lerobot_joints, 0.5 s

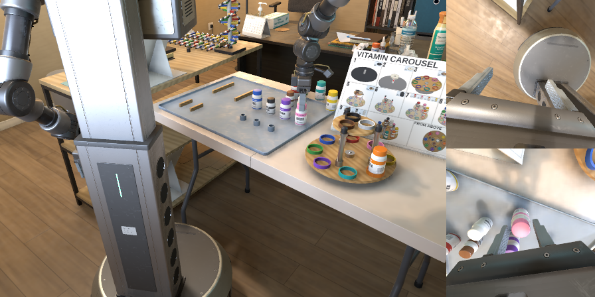R joints 73 68 -121 101 -44 -14 29, 348 -500 803, 0 0 -100, -100 2 0, 50. L joints -39 4 -6 91 0 -47 1, 95 248 584, 8 -3 -100, -13 -99 2, 110. Torso joints 835. Base. Camera -934 -457 1373, 84 17 -51, 18 -98 -3
{"right_j1.pos": 72.7, "right_j2.pos": 68.5, "right_j3.pos": -121.5, "right_j4.pos": 100.8, "right_j5.pos": -43.8, "right_j6.pos": -14.2, "right_j7.pos": 29.5, "right_grip.pos": 45, "left_j1.pos": -38.9, "left_j2.pos": 4.4, "left_j3.pos": -6.3, "left_j4.pos": 90.8, "left_j5.pos": -0.4, "left_j6.pos": -46.8, "left_j7.pos": 0.8, "left_grip.pos": 100, "t1.pos": 835.4, "forward.pos": 0.0, "left.pos": 0.0, "turn_left.pos": 0.0}

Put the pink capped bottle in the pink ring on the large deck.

{"right_j1.pos": 72.6, "right_j2.pos": 68.4, "right_j3.pos": -121.5, "right_j4.pos": 100.9, "right_j5.pos": -43.7, "right_j6.pos": -14.3, "right_j7.pos": 29.5, "right_grip.pos": 26, "left_j1.pos": -38.9, "left_j2.pos": 4.4, "left_j3.pos": -6.3, "left_j4.pos": 90.8, "left_j5.pos": -0.4, "left_j6.pos": -46.8, "left_j7.pos": 0.8, "left_grip.pos": 100, "t1.pos": 835.4, "forward.pos": 0.0, "left.pos": 0.0, "turn_left.pos": 0.0}
